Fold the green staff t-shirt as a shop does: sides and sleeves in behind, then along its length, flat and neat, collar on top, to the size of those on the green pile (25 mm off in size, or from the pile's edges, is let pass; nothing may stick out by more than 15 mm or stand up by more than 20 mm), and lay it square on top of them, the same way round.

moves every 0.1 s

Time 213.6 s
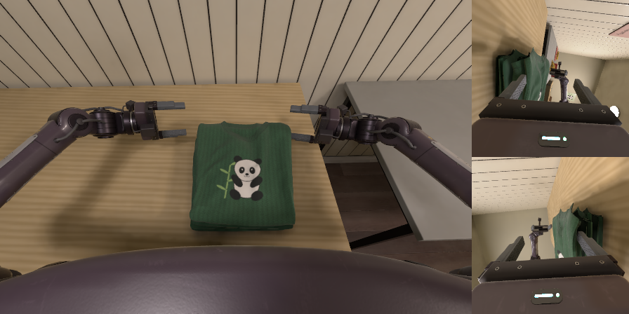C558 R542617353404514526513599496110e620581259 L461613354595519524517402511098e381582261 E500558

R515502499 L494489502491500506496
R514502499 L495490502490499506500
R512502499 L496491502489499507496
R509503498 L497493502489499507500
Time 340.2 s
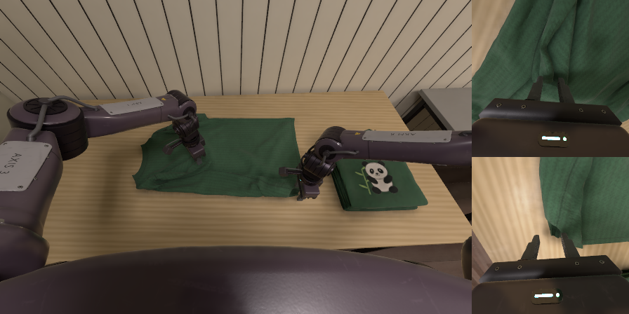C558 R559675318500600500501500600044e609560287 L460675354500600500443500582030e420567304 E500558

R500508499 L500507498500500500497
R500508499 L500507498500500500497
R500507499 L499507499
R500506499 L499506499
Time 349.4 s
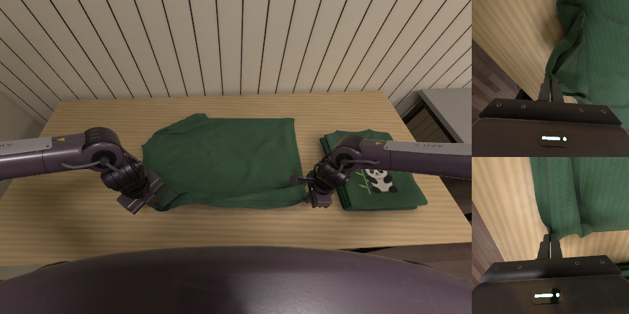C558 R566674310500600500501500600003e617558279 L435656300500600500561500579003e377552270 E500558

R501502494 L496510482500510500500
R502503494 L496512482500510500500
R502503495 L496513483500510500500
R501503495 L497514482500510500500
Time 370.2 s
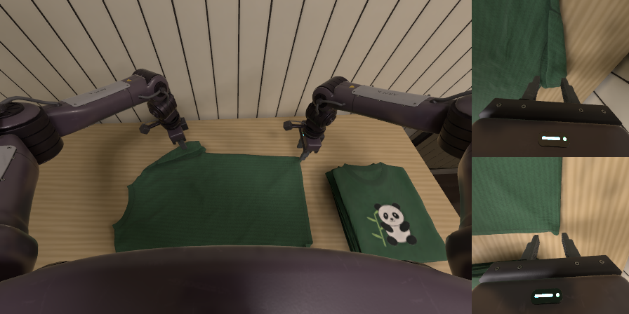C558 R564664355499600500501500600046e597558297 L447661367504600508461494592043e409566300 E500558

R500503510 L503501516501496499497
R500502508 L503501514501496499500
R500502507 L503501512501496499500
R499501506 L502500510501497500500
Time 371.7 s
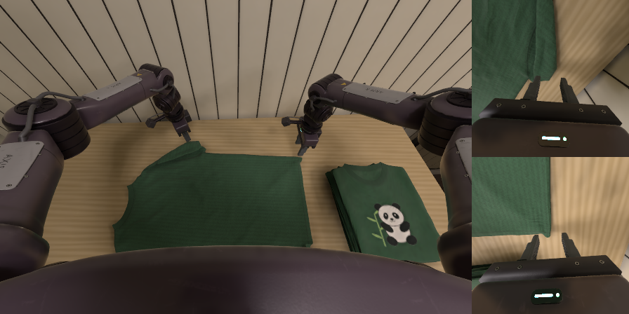C558 R564666361500600500501500600046e591560300 L449662376505599510454493588040e419567304 E500558

hold
hold
R500500498 L500500498500499500500
R500502498 L499502498
R500504498 L498504498500498499500
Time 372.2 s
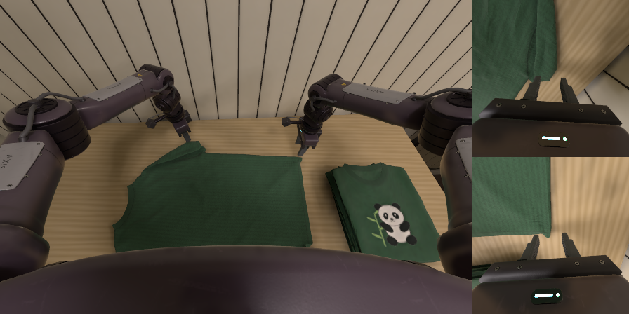C558 R564666361500600500501500600046e591560301 L449663376505599510453493588040e419567304 E500558

R500506499500500499500 L498506499500497499500
R500507499 L497509499499496499500
R500508499 L497511499499496499497
R501510499 L497512499499496499500
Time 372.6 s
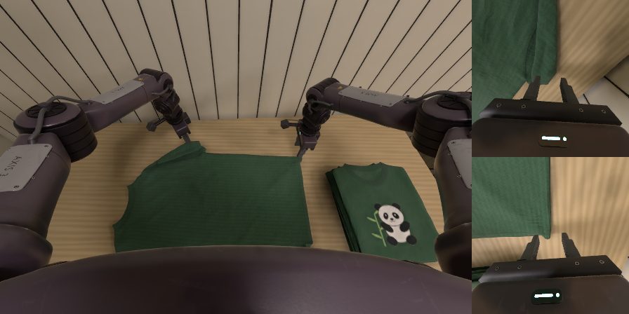C558 R564670361500600500501500600046e589562301 L448667376506599509448495585040e422570304 E500558

R501511498 L496512500500495499500
R501511498 L496513500500495499500
R500510499 L496514499499495499500
R500510499 L497513499499495499500
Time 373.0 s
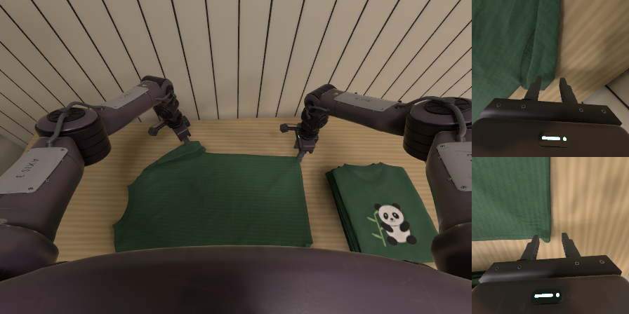C558 R565675361500600500501500600046e587565301 L446673377507599509442497581037e428573304 E500558

R501511499 L497514498499495499500
R501510499 L496514497499495500500e537510501
R500509499 L497509498500495500500e531508499
R501508498 L497505499500496500500e521507498
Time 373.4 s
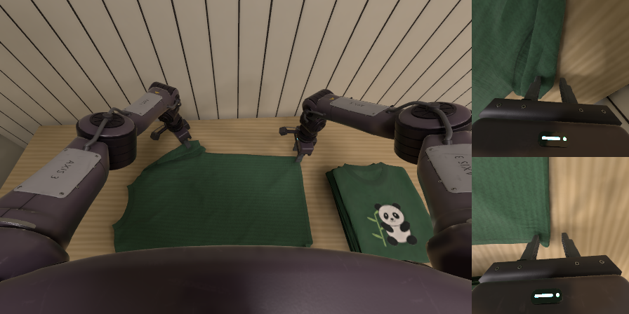C558 R565680361500600500501500600046e584568302 L445680378507599508436499577037e440577304 E500558

R500506498 L497505497500497499500e512508497
R499503498 L497504495e505506498
R500501499 L498502495500499500500e501503499
hold
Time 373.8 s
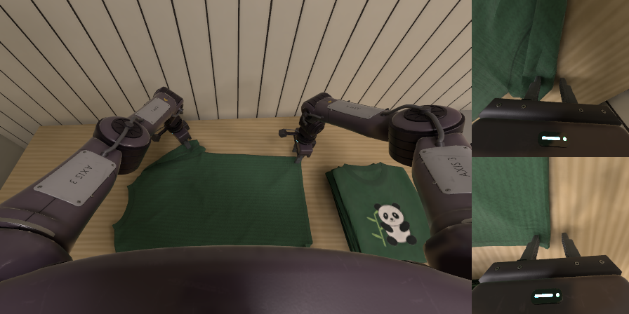C558 R565682361500600500501500600046e583570302 L444682379508599507434500575037e443579304 E500558

R500500498 L499499495500499500500
hold
hold
hold
R499500498
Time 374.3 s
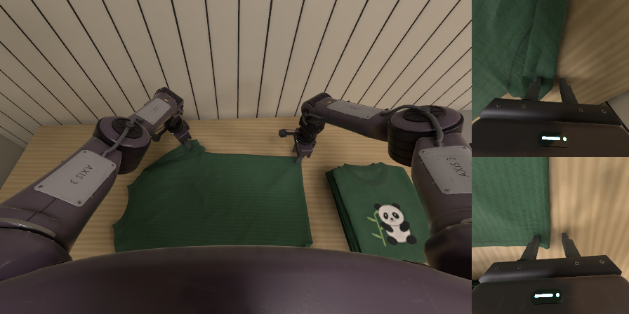C558 R565682361500600500501500600046e583570302 L444682379508599507433500574037e443579304 E500558

R499501498
R500502498
R500502498
L499500495
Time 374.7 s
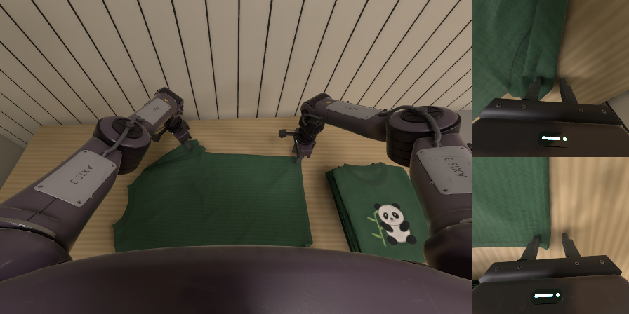C558 R565683362500600500501500600046e583570302 L444682379508599507433500574037e443579304 E500558

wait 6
R500502499501500500495
hold
R500501498
hold
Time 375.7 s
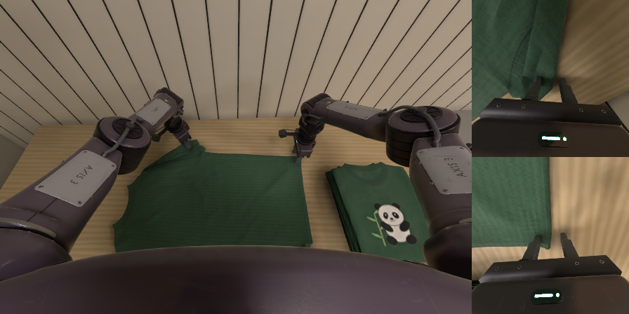C558 R565683362500600500501500600041e583570302 L444682379508599507433500574037e443579304 E500558

R500501499500500500495 L500500496
R500501498
R500502497501500500496 L499500495500500500495
R500502496
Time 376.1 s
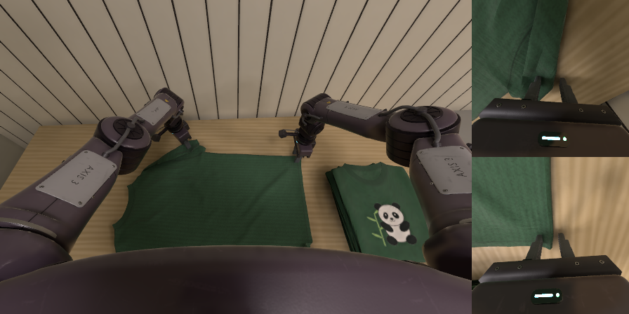C558 R565683361500600500501500600032e583570302 L444682379508599507433500574037e443579304 E500558

R500501496501500500496 L500500496500500501491
L500499495
R500502496500500500496 L501499495500500500496
L501500494
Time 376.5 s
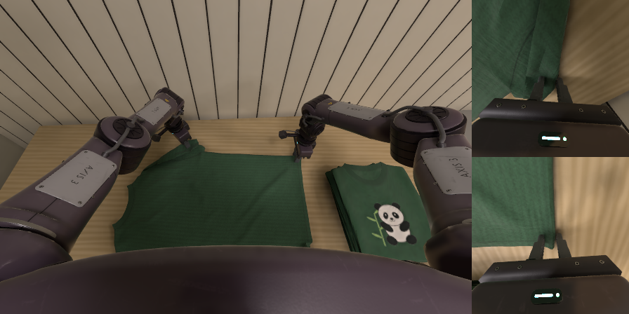C558 R565683360500600500501500600024e584570302 L444682379508599507433500574025e443579304 E500558

R499502496500500499496 L501500494501500500494
R499502495 L501500494
R499502495500500500495 L501499494500500500496
R500502495 L502499493
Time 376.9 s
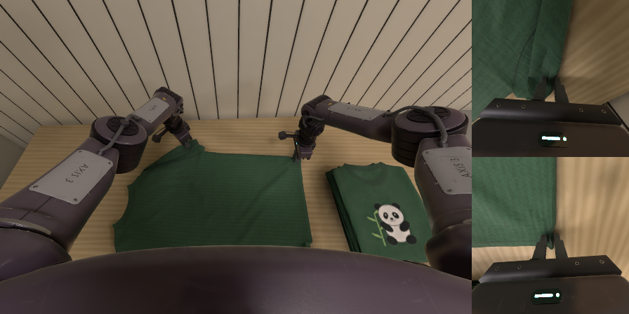C558 R565683359501600500501500600015e585570302 L445682378508599507433500574015e442579304 E500558

R500502496500500500497 L501500494500500500496
R500502495 L501499494
R500502495501500500497 L501499494500500500497
R500501495 L502500493
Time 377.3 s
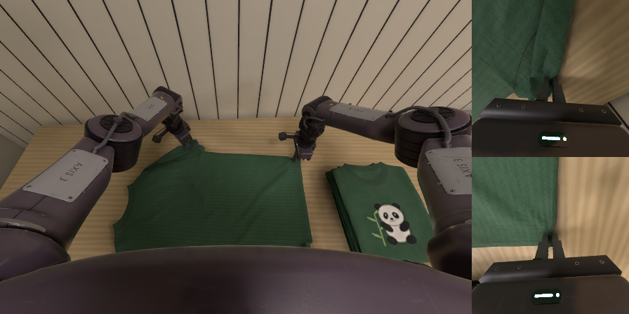C558 R565683358501600500501500600008e586570301 L445682378508599507433500574008e441578305 E500558

R500502495500500500495 L502499493500501501495
R500502495 L502499493
R501501495 L501499493500500500500
R501501495 L502499493
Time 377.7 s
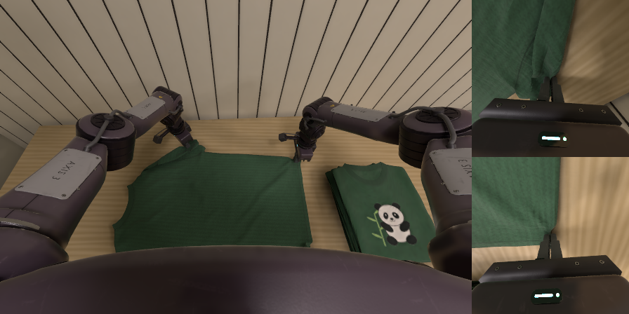C558 R565683357501600500501500600002e588569300 L446682377507599507433500575003e437577305 E500558

R500502495
L501499494
hold
hold
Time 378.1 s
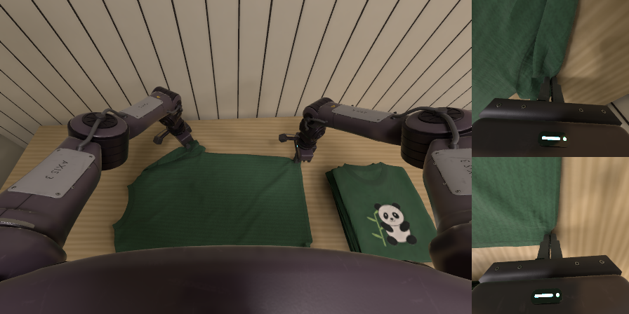C558 R565683357501600501501499600002e588569300 L446682376508599507433500574003e435576305 E500558

hold
hold
R500501497
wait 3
L500498496
hold
R500500498499499501500 L500497496
R500499498 L500496496
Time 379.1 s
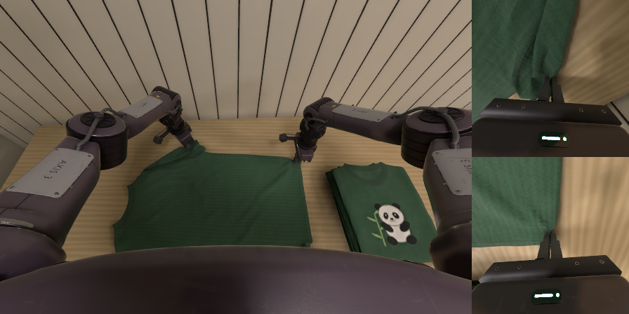C558 R565683356500600500500500600002e588569300 L446681376507599507433500574003e435576305 E500558

R501498498 L499494497
R501497499501500500500 L497492497501500500500
R500496500 L496489498502499500500
R500495500 L495487499502498500500
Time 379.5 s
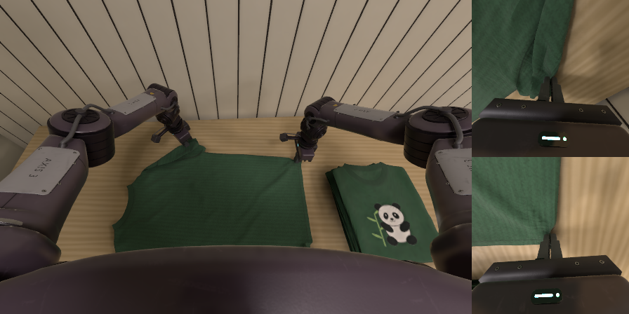C558 R565682356500600500500500600002e589568300 L445678376507599509432498574003e429574304 E500558

R500494501501500500500 L494485500503498500500
R500494501502500500500 L494484501503498500500
R501495501 L493484502504497500500
R501496502501500500500 L493484503504497500500
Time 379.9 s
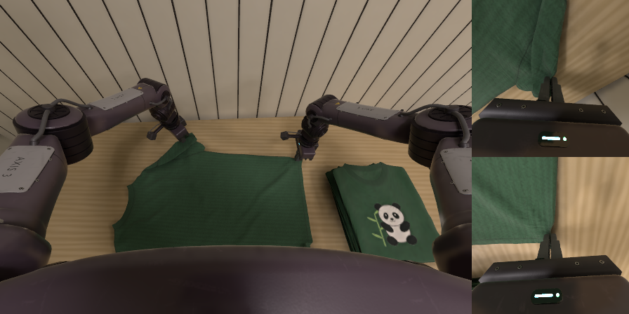C558 R565680358500600502500498600002e590567299 L443672378507599514430494571003e420570303 E500558

R500496502502500500500 L493486503504497500500
R500496502 L493489503504497500500
R501497502502500500500 L493491503504497500500
R501498502 L494493504503497500500
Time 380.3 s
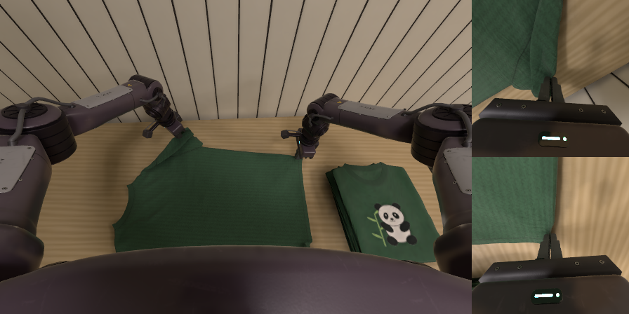C558 R566679359500600505500495600002e591567299 L440667380506598520427491567003e414568301 E500558

R501499502501500500500 L494496504503497500500
R501499502502500500500 L494499505504497501500
R501499503 L494500505504497501500
R501499503502500500500 L494500505504497500500
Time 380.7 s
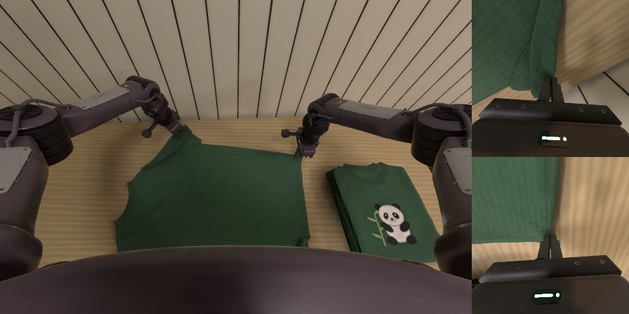C558 R566678361500600507500493600002e591567299 L437667383505597525424487563003e412568301 E500558

R501500504 L493501506504497500500
R501500504502500499500 L493501507504497500500
R501500504502500499500 L494501507504497500500
R501500504502500500500 L494501507505497501500
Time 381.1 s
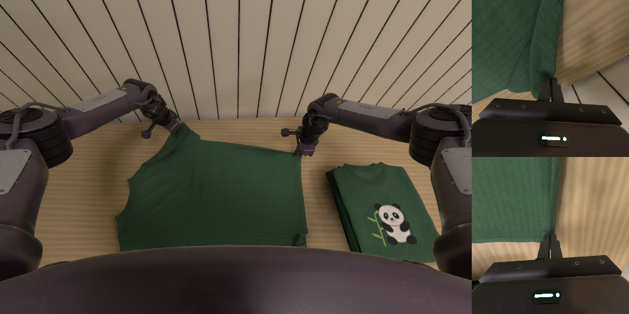C558 R566679363500600509500491600002e591567299 L435668386504595531421484559003e412569300 E500558

R502500505502500500500 L494501508505498501500
R502500505502500500500 L493501508504498500500
R501500505502500500500 L493501508504497500500
R501500505502500500500 L493502508504497500500
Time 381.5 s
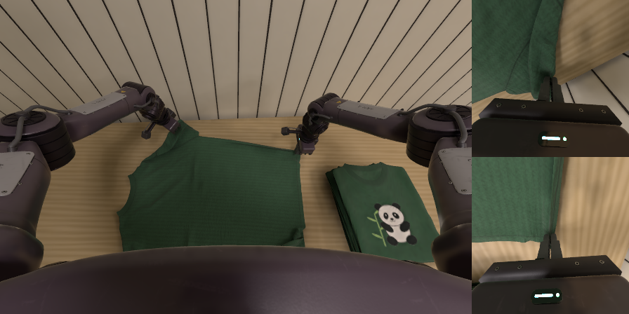C558 R566679366499599512500488599002e590567300 L432669391503593536419481555003e412570300 E500558

R502500504502500499500 L494502507504497500500
R503500504502500499500 L494501507504497501500
R503500504502500500500 L494501506504497501500
R502500503502500500500 L494501505504498500500
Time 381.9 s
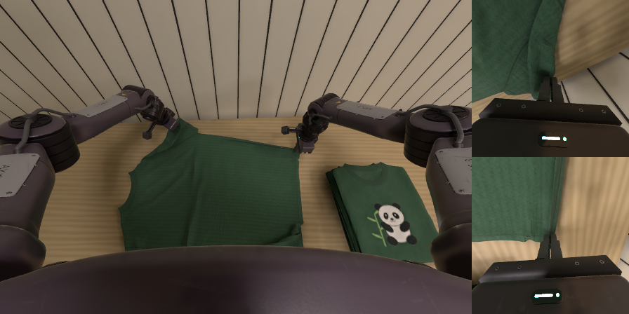C558 R566680369499599515500485599002e589568300 L430670394502591541417478551003e413572299 E500558

R502500503502501499500 L494501505503498500500
R503499502 L494501504503498501500
R503499502501500499500 L495500503503498501500
R503500501 L495499502
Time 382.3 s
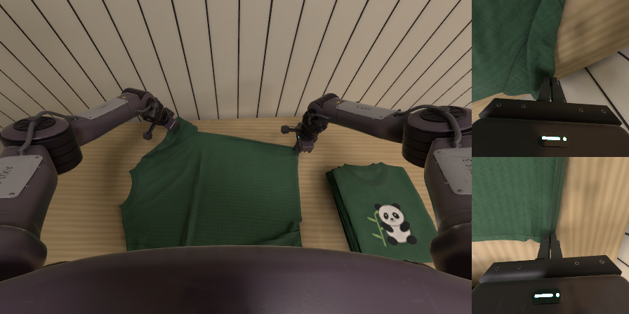C558 R567680370499599517500483599002e588568300 L429671396501589545416477549003e414574299 E500558

R502500500 L495499501
L497499500501499501500
R503499499 L497499499
hold
hold
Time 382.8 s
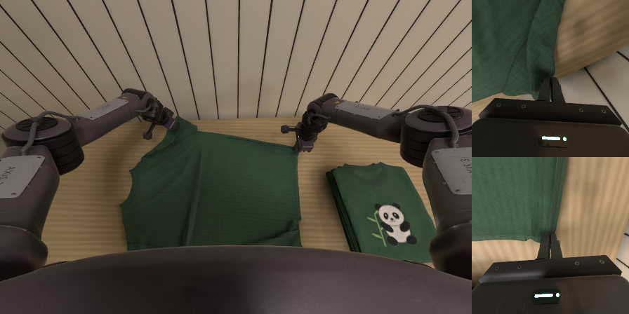C558 R567680371499599517500483599002e588569300 L429671397501589545416476548003e414574299 E500558

hold
L497499498500499500509
hold
hold
L498498498501499502500
